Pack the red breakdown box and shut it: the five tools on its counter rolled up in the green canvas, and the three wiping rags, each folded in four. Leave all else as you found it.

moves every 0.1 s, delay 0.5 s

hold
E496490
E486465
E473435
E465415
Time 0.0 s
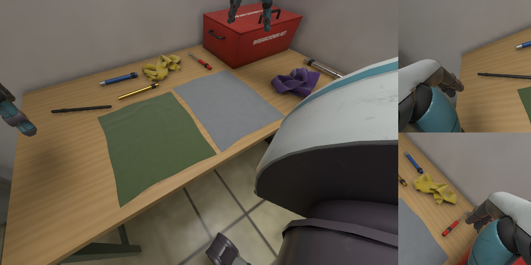C553 R544555411499600499421500561119t521486652i530630654m506630655e625462308 L405560304500600500579500439119t522514652i530370654m506370654e364523191 E447553

E466417
E476442
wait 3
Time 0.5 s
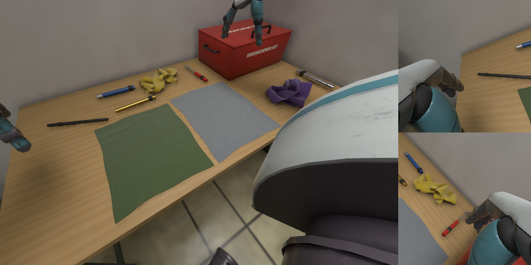C548 R537557412499600499419500558119t521486652i530630654m506630655e622464312 L402562299500600500581500442119t522514652i530370654m506370654e366525185 E445547

hold
hold
hold
hold
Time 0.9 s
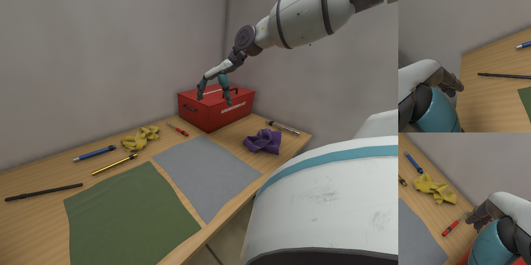C532 R515563414499600499412500548119t521486652i530630654m506630655e611471325 L394568287500600500587500452119t522514652i530370654m506370654e371531169 E438531

L500501500
R500501500e500498502 Le500499499
Re500495503 Le501497499
Re500493504 Le501495499
Re500492505 L500501500e501494498
Re500491505 Le501493498
Re500489506 Le502492498
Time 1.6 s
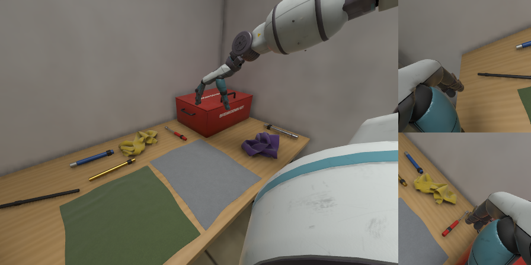C531 R514564414499600499412500548119t521486652i530630654m506630655e611471325 L394569286500600500588500452119t522514652i530370654m506370654e372532168 E438530

Re499488507 Le502491498
Re499486508 L500501500e502490497
Re499486509 Le502490497
R500501500e499485509 Le502489497
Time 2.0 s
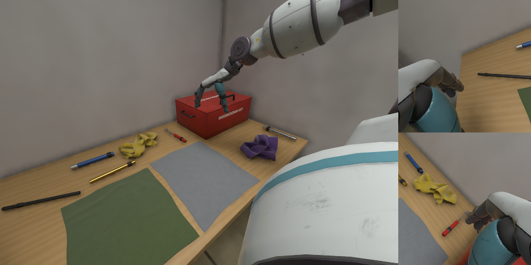C531 R513568414499600499412500548119t521486652i530630654m506630655e610473327 L393573286500600500588500452119t522514652i530370654m506370654e371534168 E438530

R500501500e499485509 Le502489498
Re498485510 Le502488498
Re499485510 Le503488498
Re498485510 Le503487497
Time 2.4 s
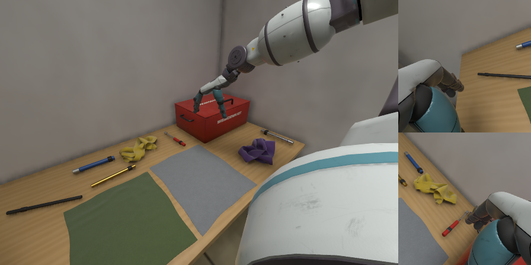C531 R512575415499600499412500548119t521486652i530630654m506630655e608475331 L391581287500600500588500452119t522514652i530370654m506370654e370538168 E438530

Re498486510 Le503487498
Re498486510 Le503487498
Re498486510 Le503487498
Re498486510 Le504486498
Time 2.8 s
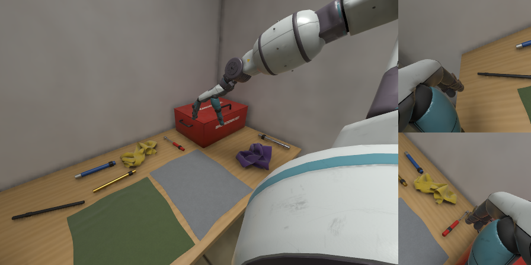C531 R510585416499600499412500548119t521486652i530630654m506630655e606479335 L390590288500600500588500452119t522514652i530370654m506370654e369543168 E438530

R500500500e498487510 L500500499e504487498
Re498488509 Le504488498
Re498490508 Le503489498
R499499500e498491506 Le503491499
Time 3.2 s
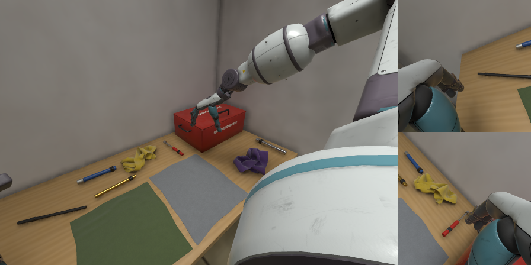C531 R508594417499600499412500548119t521486652i530630654m506630655e604483341 L387600290500600500588500452119t522514652i530370654m506370654e368547169 E438530

Re499493505 L500499500e502492499
R500498500e499494503 Le502494500
Re500496502 L500498500
hold
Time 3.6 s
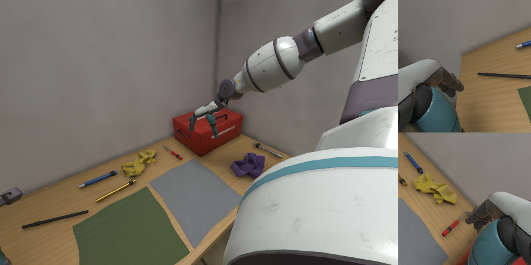C531 R505604419499600499412500548119t521486652i530630654m506630655e601487346 L385609291500600500588500452119t522514652i530370654m506370654e367551169 E438530

hold
L500500500
hold
hold
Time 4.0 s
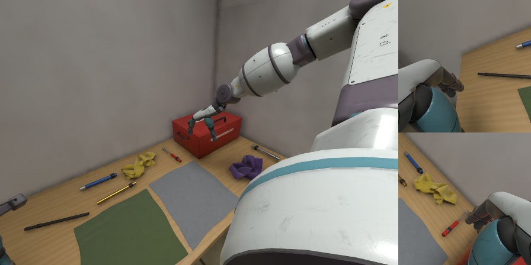C531 R504608420500600499412500548119t521486652i530630654m506630655e599488349 L384613292500600500588500452119t522514652i530370654m506370654e367552170 E438530

hold
R499500500 L500499499
R496500499 L498499498 B500499499
R493500498500499500500 L496500495 B499498497
R489499497 L493500493500499500500 B498497495
